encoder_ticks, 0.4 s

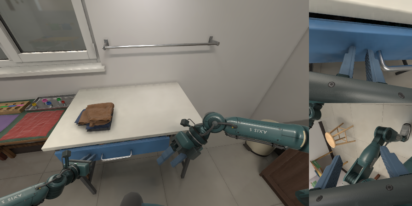R joints 58 61 -77 123 -75 54 36, 324 -93 912, -15 70 -70, 15 -68 -72, 70. L joints 37 55 -85 89 -40 -23 116, 512 267 716, 81 -25 -53, -26 -96 7, 20. Torso joints 395. Base. Camera 114 -13 1337, 79 -12 -60, -15 -99 0
2713,2741,1174,3445,1199,2665,2453,70,2470,2675,1079,3065,1596,1784,3366,20,395,0,0,2048

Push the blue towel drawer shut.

2713,2740,1174,3442,1201,2666,2451,70,2484,2651,1082,3031,1601,1814,3363,18,394,0,0,2048
